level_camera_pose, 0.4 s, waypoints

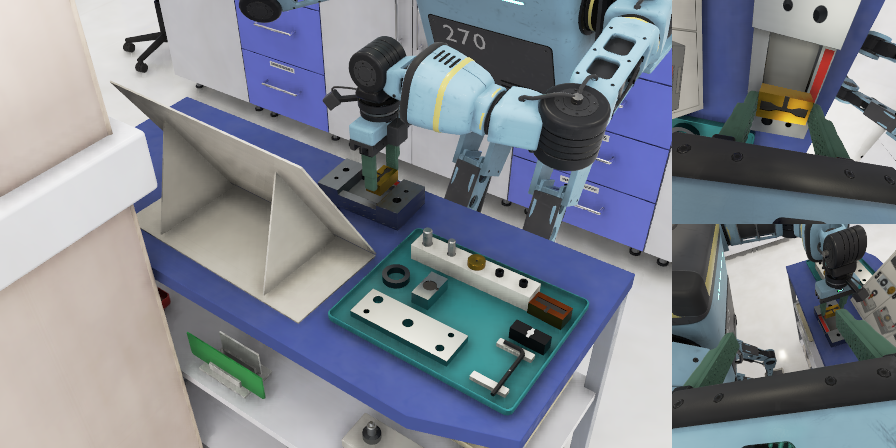R -30 490 1349, 62 46 -64, -71 -3 -71, 110. L 35 767 1075, 1 100 -1, 60 0 80, 56. Base. Camera 839, -4 63 77, 100 6 0
R492622587562546436429497429110 L509692519501600499560500580056 B500500500

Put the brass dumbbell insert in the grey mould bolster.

L509693519501600498559501580044
